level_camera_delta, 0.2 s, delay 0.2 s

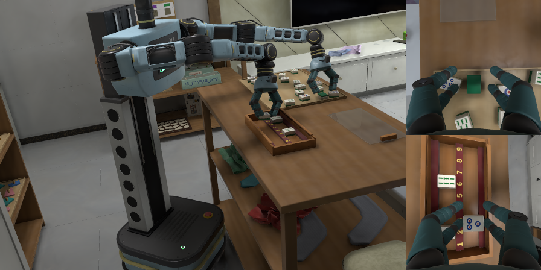R 170 573 1367, -8 89 -45, -96 -19 -21, 33, tips 19 -25 131, 19 24 131, -19 26 131, -19 -25 131. L 449 594 1614, 8 91 -41, -98 0 -18, 56, tips 19 36 131, 19 -36 131, -19 -36 131, -19 36 131. Base. Camera 648, -5 42 91, 99 11 0

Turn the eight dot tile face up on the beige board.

R499520497500499501501t500500500i500500500m500485495r500515495 L499500500500500500501t500501500i500500500m500501500r500500500 B500500500
